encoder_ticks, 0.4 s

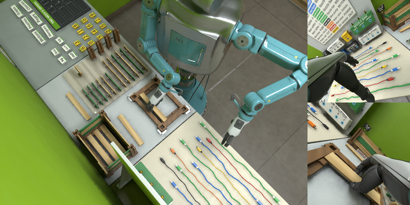R joints 17 4 -60 99 -35 -92 74, 404 -37 25, 20 -10 -98, 92 -33 22, 25, tips 15 24 124, 24 64 125, 7 64 125. L joints 30 92 -36 127 60 -53 47, 407 389 219, 0 0 -100, -100 0 0, 96, tips 15 12 123, 21 -106 124, 4 -106 125. Torso joints 410. Base. Camera 901 242 1476, -33 -18 -92, -49 87 0
2241,2099,1370,3177,1650,997,2895,25,15,24,124,24,64,125,7,64,125,2392,3099,1635,3493,2727,1445,2580,96,15,12,123,21,-106,124,4,-106,125,410,0,0,2048

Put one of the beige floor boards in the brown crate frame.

2236,2098,1366,3176,1644,998,2900,10,17,44,119,23,56,122,6,54,121,2392,3100,1635,3493,2727,1446,2581,96,15,12,123,21,-106,124,4,-106,125,410,0,0,2048
